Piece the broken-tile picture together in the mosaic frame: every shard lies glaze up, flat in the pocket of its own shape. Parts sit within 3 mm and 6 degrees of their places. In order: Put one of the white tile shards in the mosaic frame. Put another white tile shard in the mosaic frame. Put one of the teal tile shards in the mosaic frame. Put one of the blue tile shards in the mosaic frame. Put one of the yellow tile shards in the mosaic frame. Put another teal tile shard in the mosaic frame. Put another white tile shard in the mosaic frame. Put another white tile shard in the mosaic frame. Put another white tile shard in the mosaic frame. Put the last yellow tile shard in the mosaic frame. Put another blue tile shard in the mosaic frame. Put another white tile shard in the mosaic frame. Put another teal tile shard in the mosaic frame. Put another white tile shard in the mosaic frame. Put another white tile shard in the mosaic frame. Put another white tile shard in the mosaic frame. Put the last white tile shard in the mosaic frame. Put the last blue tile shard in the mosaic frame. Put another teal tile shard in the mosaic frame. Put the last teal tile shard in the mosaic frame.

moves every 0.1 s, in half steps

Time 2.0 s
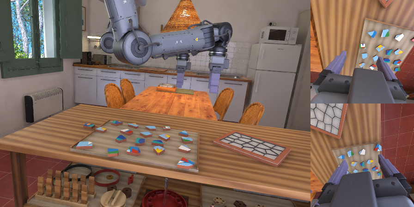C514 R559536461500600500481500402094e483500416 L536544530500600500481500402094e446496529

hold
B500500503
B500500509
B500500518
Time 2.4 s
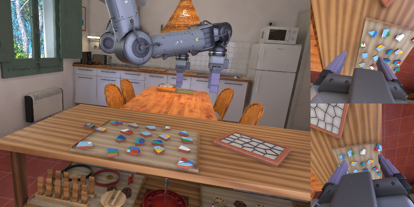C514 R559536462500600500483500401094e483500416 L534544532500600500483500401094e445496529

B500500528
B500500537
B499500545
B499499552
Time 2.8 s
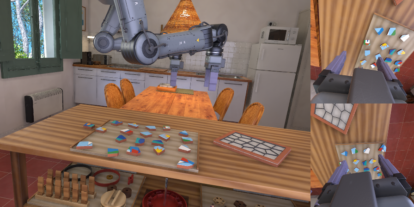C514 R559536475500600500495500400094e489500419 L526544540500600500495500400094e438496527

B500499559
B500499565
B500500570
B499500574
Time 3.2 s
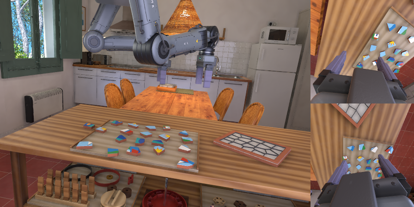C514 R555536494500600500516500401094e497500425 L509544552500600500516500401094e426496521

B499500577
B499499579
B500499580
B500499580
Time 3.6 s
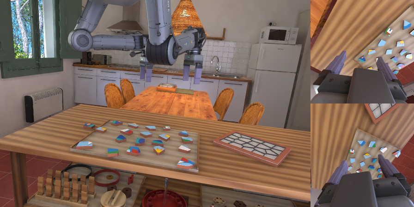C514 R545536516500600500539500408094e506500435 L486544560500600500539500408094e414496511

B500500578
B499500575
B499499572
B499499567
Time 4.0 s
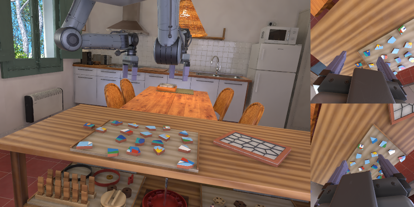C514 R531536534500600500559500419094e512500446 L464544563500600500559500420094e405496498

B500500561
B500500555
B500500548
B500499540
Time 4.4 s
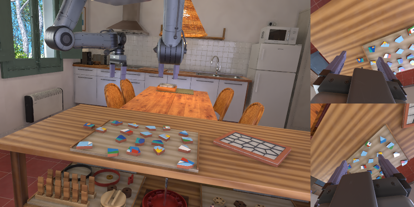C514 R519536544500600500572500430094e514500455 L448544563500600500572500430094e400496488

B500499532
B500500523
B500500514
hold
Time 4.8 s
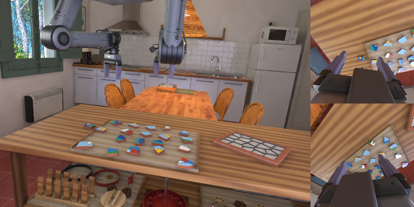C514 R514536547500600500576500435094e515500459 L442544562500600500576500435094e398496483

hold
hold
hold
hold
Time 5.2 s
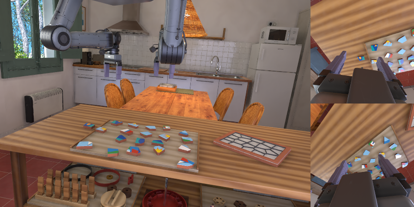C514 R514536547500600500576500435094e515500459 L442544562500600500576500435094e398496483

R489516489500502500476 L497500514500504500500
R476534475500504500500 L495500532500510500500
R459540460500506500500 L491500548500514500500
R446540448500506500500 L487500563500518500500
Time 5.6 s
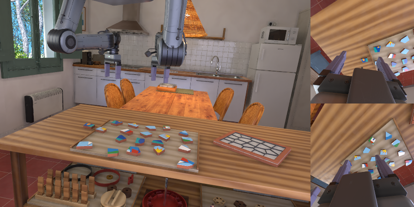C514 R508542541500600500573500432071e514502453 L440544570500600500570500429094e403499487

R435540437500506500500 L484500572500522500500
R431540430500508500500 L484500581500524500500
R428530429500508500500 L484498583500524500500
R426518429500506500500 L485498585501524502500
